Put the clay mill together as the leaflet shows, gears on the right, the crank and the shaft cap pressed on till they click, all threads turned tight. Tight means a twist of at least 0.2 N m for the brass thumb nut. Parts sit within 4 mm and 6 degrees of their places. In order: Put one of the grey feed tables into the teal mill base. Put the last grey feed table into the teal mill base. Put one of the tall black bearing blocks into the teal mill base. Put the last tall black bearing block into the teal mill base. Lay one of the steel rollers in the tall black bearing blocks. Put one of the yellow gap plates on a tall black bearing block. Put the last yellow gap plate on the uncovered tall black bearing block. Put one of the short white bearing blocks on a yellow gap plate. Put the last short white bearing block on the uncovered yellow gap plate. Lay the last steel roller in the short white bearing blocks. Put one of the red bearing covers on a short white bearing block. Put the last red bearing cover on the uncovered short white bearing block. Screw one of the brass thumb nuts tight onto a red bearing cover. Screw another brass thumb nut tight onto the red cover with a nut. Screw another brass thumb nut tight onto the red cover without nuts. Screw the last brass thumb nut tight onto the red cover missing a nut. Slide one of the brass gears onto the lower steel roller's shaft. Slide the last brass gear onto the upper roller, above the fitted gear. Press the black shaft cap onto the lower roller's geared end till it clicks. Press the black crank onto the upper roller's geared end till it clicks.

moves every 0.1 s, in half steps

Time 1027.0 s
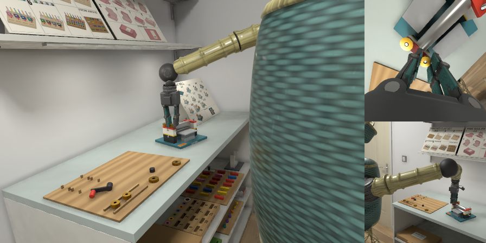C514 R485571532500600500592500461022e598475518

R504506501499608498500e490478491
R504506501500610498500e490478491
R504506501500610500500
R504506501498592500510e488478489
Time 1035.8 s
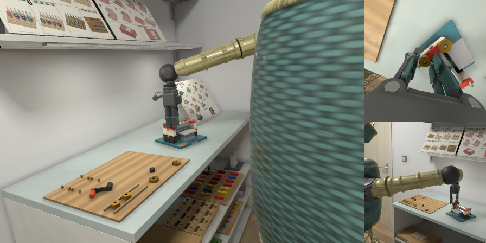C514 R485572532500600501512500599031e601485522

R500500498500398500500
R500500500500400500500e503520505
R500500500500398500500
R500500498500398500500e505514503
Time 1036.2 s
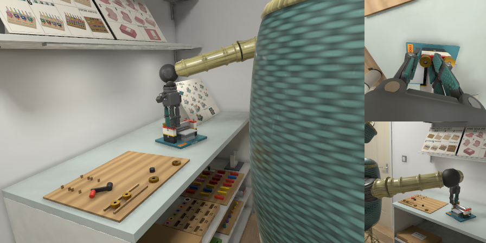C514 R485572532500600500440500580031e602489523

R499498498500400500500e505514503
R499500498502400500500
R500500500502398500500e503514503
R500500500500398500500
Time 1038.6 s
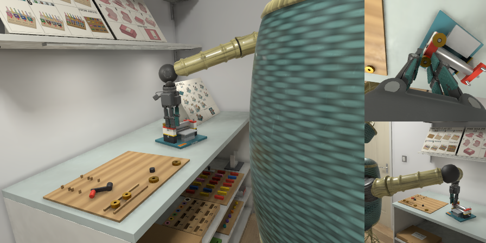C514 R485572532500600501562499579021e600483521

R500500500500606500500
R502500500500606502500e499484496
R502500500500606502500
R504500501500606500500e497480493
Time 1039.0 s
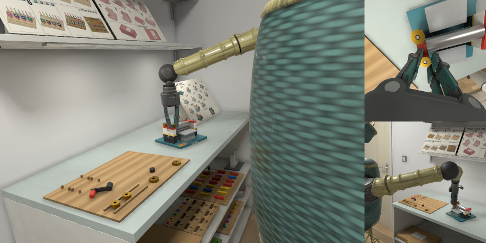C514 R485572532500600500599500511021e599479520

R502500500500606500500e496480493
R502500500500606500500e496480493
R504500501500606500500e494478492
R504500501500606500500e494476490
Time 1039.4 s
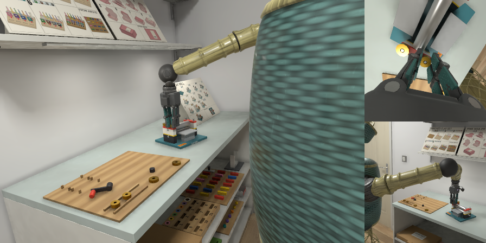C514 R485572532500600500578500437021e597475518

R504500501500608500500e492474490
R504500501500606500510e492474490
R504500501500578500509
R504498499500536500500
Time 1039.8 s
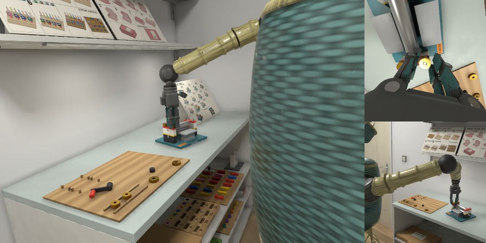C514 R486572532500600500524500403031e596470516

hold
R497498497
R496500499
hold
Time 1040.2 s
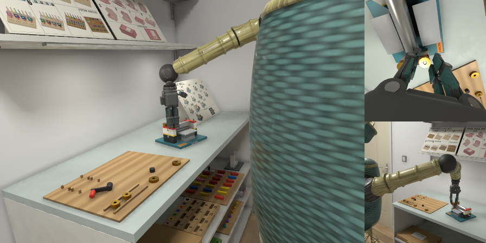C514 R485572532500600500523500403031e595469516

hold
R500498500500492500500
R500500500500456500500e507514506
R499500498500416500500e510526511
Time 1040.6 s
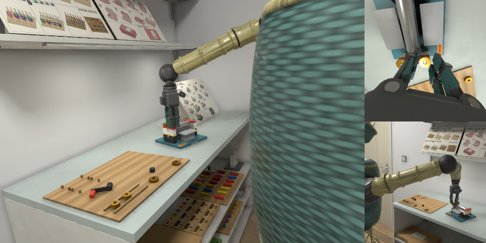C514 R485572532500600500544500410031e596470516

R500500498500398500500e507530512
R500500500500394498500e510526511
R498500500500394500500
R498500500500392500500e510524509
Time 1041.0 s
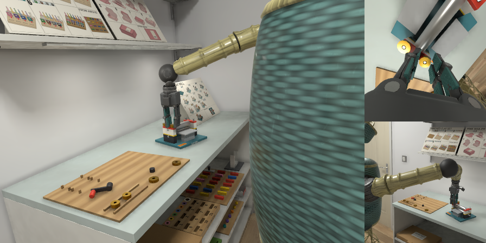C514 R485572532500600500595500468031e598476519

R502500499500394500500
R502500500500394500500e510524509
R500498500500394500500
R497500497500396500500e504524507
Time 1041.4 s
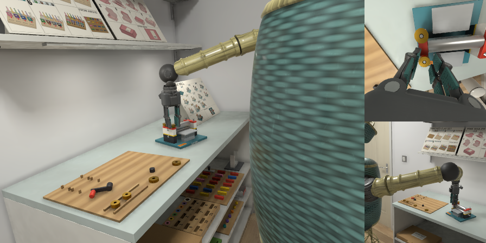C514 R486572532500600500589500546031e600480520

R499500498502396500500
R500500498500398500500e507520506
R498498500500400500500
R498500500500400500500e505520505
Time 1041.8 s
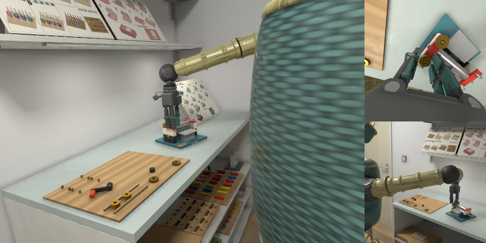C514 R485572532500600500533500594031e601484521

R498500500500398500500
R500500498500398500500e505518505
R500498500502398500500
R500500500500398500500e507516504
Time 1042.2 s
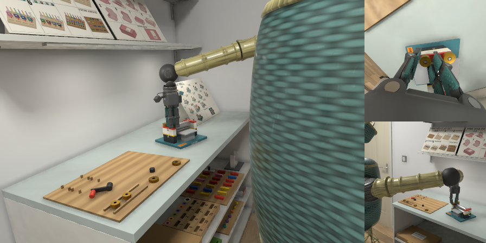C514 R485572532500600500459500591031e602488522

R500500498500396500500e503522505
R500500498500398500500
R498498500500398500500e501512502
R498500500500398500500
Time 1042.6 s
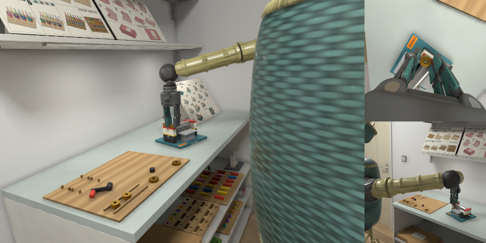C514 R485572532500600500407500537031e603491523

R499502498500398500500e505516503
R500498498502398500500
R500498500502398500500e503514503
R498498500500398500500
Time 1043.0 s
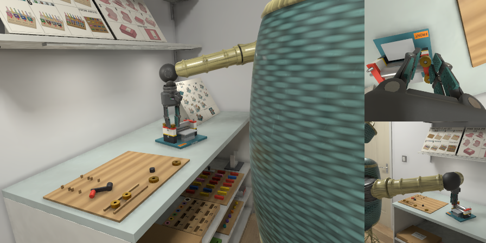C514 R485572532500600500407500463031e603494524

R499500498500400500482e501514502
R500500498500432500500
R502500500500474500500
hold
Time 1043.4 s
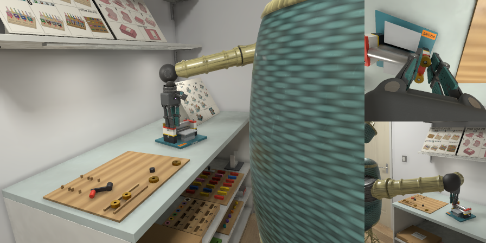C514 R485572532500600500429500429022e603496524

R500498500500502500500
R502498500500534500500
R502498500500574500500e502490499
R502498500500596500500e498496500
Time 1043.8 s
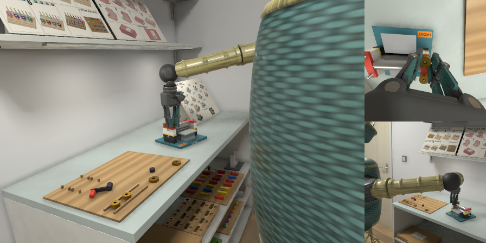C514 R485572532500600500409499458022e603495524

R502498500500604500500
R502498500500604500500e499486498
R502498500500604500500
R502498500500602500500e499488498
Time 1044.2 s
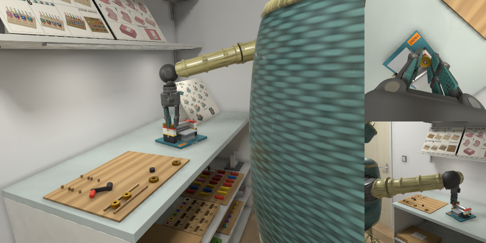C514 R485572532499600500405499532022e603492523

R502498500500604500500
R502498500498604500500e497488497
R502498500500602500500e499490498
R502498500500602500500
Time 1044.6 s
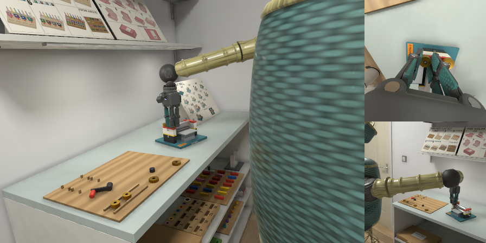C514 R485572532499600500453500588022e602490523

R502498500500604500500e495486497
R502498500500604500500
R500498500500604500500e495480495
R500498500500604500500e493484496
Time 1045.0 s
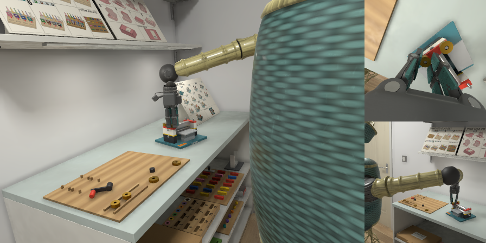C514 R485572532499600501527500596022e601486522

R502498500498606500500
R502498500498606500500e493482494
R502498500500606500500e493484494
R502498500500608500500
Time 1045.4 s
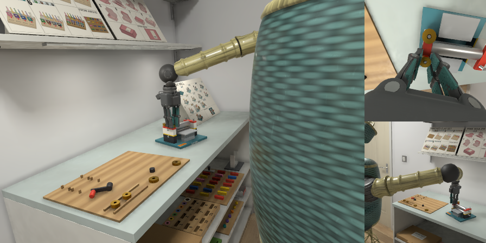C514 R485572532500600501587500549022e600482521

R502498500500608500500e491478494
R502498500500606500500
R502498500498606500500e493482494
R502498500498608500500
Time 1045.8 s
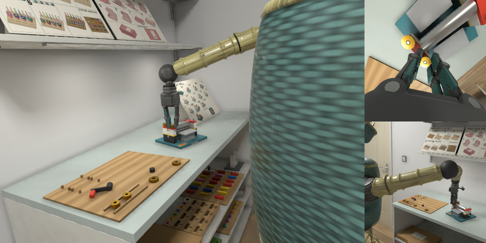C514 R485572532500600500596500472022e598478519

R504498501500608500500e494478492
R504498501500600500500
R504498501500562498500
R502498500500524498500
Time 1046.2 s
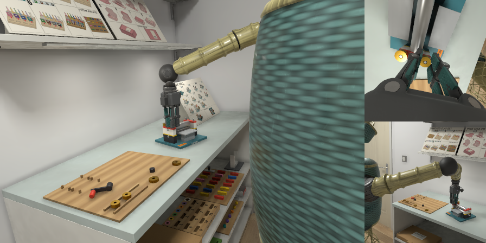C514 R485572532500600500566500425022e597473518

hold
hold
R504498501500502500510
R504498501500502500509
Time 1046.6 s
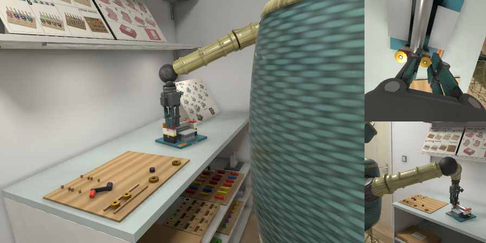C514 R486572532500600500565500424029e597473517

hold
R497500497e498506501
R497496497
R499480498
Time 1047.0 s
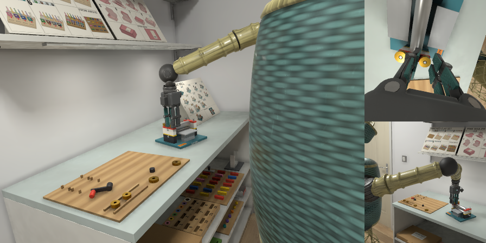C514 R485571532500600500565500424031e597473518

R499464494500498500500
R495466478500490500500
R490478463500480498500e497492497
R484492445500468498500e490498498
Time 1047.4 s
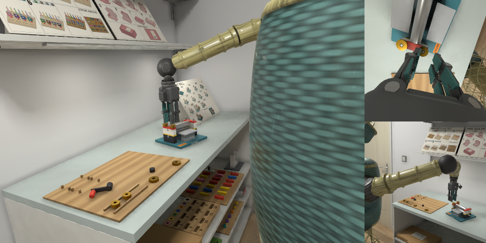C514 R484565526501600500572500431031e597470516

R480504429500460500500e482500498
R477510414500452500500e476500496
R475512404500446500500e470500497
R473512397500444500500e464502496
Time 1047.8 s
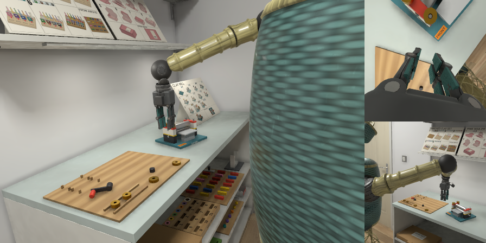C514 R479567508500600501593500462031e592470516

R473512397500444500500e458502494
R473514397498442500500e454504493
R472512399498444500500e452504493
R471512397498442500500e447506490
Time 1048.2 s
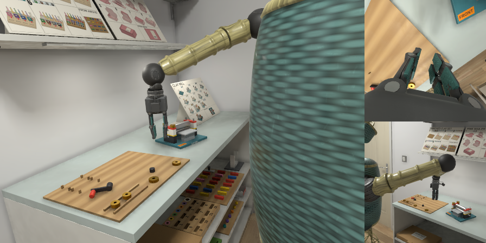C514 R473570485500600501600500504031e582470514

R471512397500442500500e443508489
R471512397500444500500e441512488
R472510399498444501500
R473512397498442500500
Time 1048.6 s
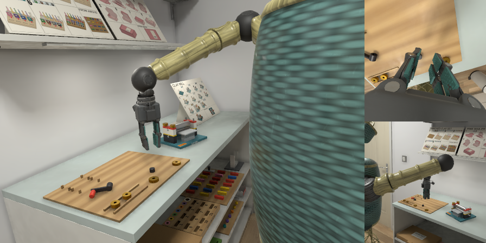C514 R466572463500600500589500546031e569472511

R473512397498442500500e431510478
R471512397500444500500e431516478
R472512399500444502500e430516473
R472512399498444500500e429518471
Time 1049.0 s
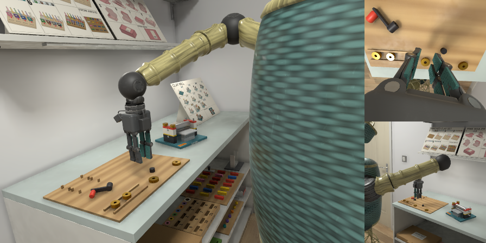C514 R460575441500600501562500579031e554474505

R472512399498444500500e428516467
R473512405500446500500e432514466
R477512413500450502500e436516464
R482512426498460501500e449518472
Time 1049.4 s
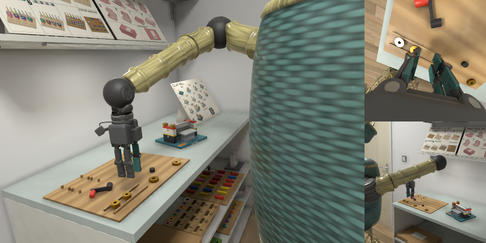C514 R454578421500600500527500596031e538478498

R485514443498468500500e458516476
R489524467500480500500e471516485
R496532483500492500500e481520493
R499522494
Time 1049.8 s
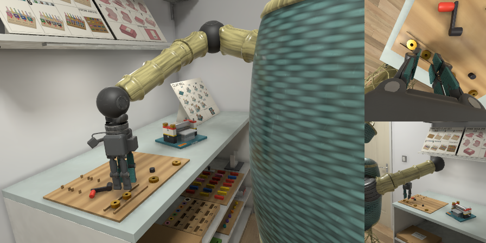C514 R453583415500600500515500599031e531481494

hold
hold
hold
R497514503
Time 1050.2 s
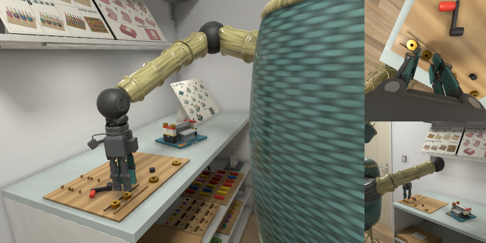C514 R452583415500600500515500599031e531482494

R495530505
R497534503
R500528502e497522505
R500518500e499518506
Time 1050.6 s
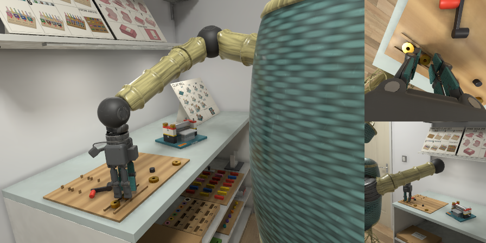C514 R452590416500600500515500599031e529485494

R500510500e500508502
Re500500500
hold
R500498498500498502469
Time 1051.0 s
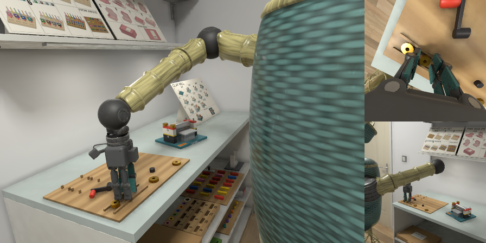C514 R452591416500600500515500599030e529486494

hold
R500500500500500500500
hold
hold
hold
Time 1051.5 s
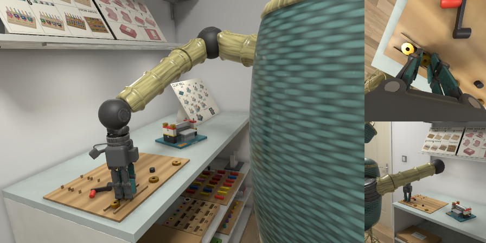C514 R452591416500600500515500599021e529486494

R501482504500498500500
R505466512500494500500
R514466530500482500500e532486520
R521478550500472500500e548498534
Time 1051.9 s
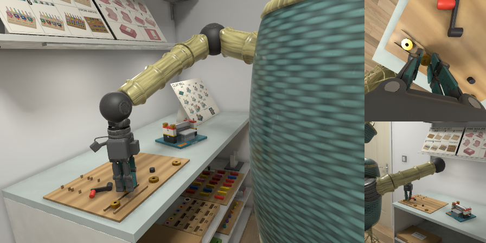C514 R453585419500600500508500600021e533483496

R528484572500462500500e562502543
R535484586500452498500e573502548
R540482594500448498500e583502550
R541482596500446500500e587504547
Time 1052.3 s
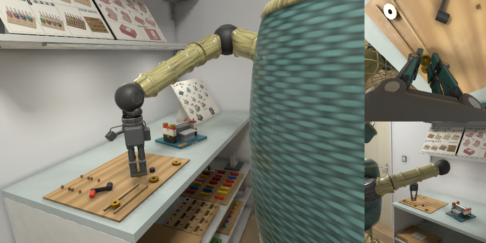C514 R461582436500600500475500597021e549484506

R540480600500444500500e590504544
R541482598500444500500e586504537
R541480598502446500500e590504536
R541480598502446500500e587508531
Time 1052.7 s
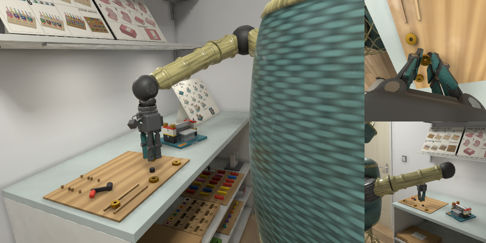C514 R470578458499600499438500579021e569485515

R541482598502446499500e584508526
R541482598500444498500e581506521
R539480597500444500500e580508519
R539480597502446500500e576510516
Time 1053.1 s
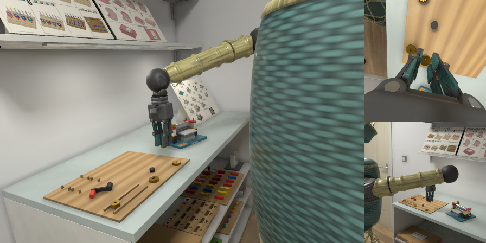C514 R479574479499600499412500547021e587487521

R540482600502446500500e573508511
R539482597500444500500e570508508
R539480597500444500500e566512507
R537480597502444499500e560512506
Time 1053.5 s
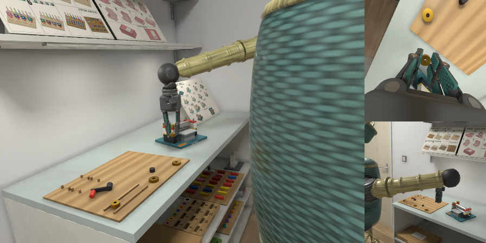C514 R488570500499600499400500508021e603490523

R539480597502444500500e555510503
R539482597502444500500e551512502
R541482598502446500500e547512501
R541482598500446498500e543508500
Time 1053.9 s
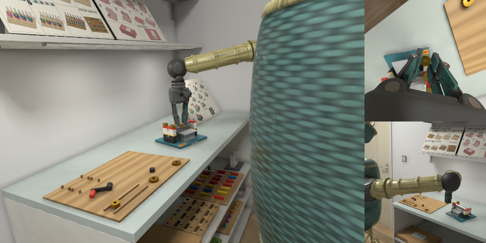C514 R497566522500600499406499467021e615492523

R539480597500444500500e537506499
R539480596502444500500e535506498
R538482593502448500500e529508499
R535482588502450499500e521506499
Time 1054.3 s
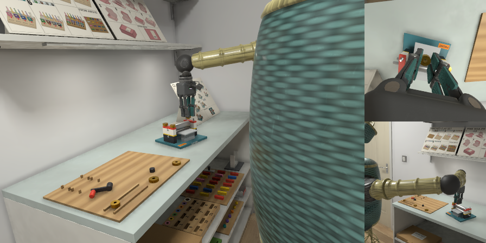C514 R506562543500600499426499432021e623494523

R528486572502458499500e515506499
R523492559502466500500
R518508537500478500500
R510520519500488500500
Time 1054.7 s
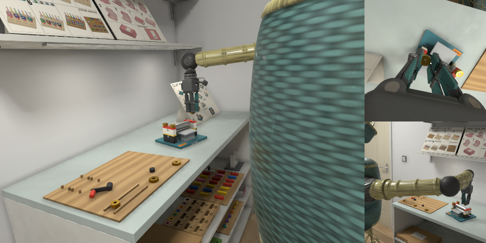C514 R511561556500600499446499416021e625495523

R501516506
R498504501
hold
R499498498
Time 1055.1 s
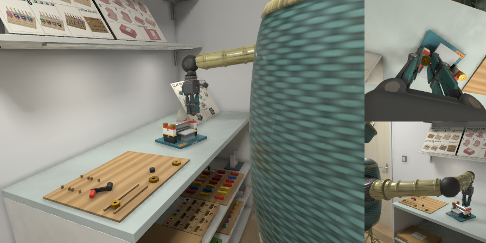C514 R512563557500600499448499415021e625496523

hold
hold
R499504498
R499508498502498500500
R499512498
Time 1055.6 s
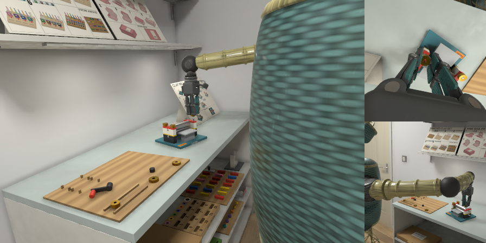C514 R511565557500600499448499415021e625496523

R499512498
R499512498
R499512498
R500514498
